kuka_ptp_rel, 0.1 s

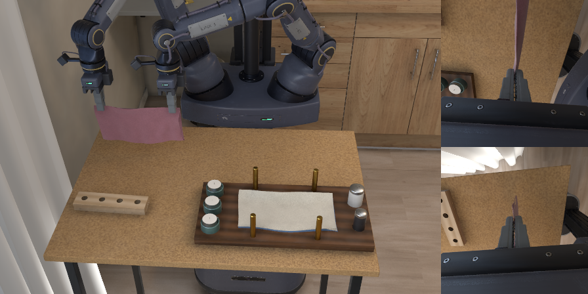R joints -29 9 -61 103 -10 61 63, 360 -421 180, 2 -1 -100, -100 0 -2, 2. L joints -45 56 23 69 -31 77 -17, 360 -211 178, 3 1 -100, -100 0 -3, 2. Torso joints 571. Base. Camera 1628 68 1026, -79 -9 -61, -9 100 -3

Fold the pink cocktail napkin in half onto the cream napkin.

R: PTP_REL {A1 -2.96, A2 -1.67, A3 0.73, A4 -0.37, A5 -2.14, A6 1.85, A7 3.79}
R: GRIP(0.0)
L: PTP_REL {A1 0.84, A2 -2.10, A3 0.08, A4 0.91, A5 0.08, A6 0.71, A7 -0.80}
L: GRIP(0.0)
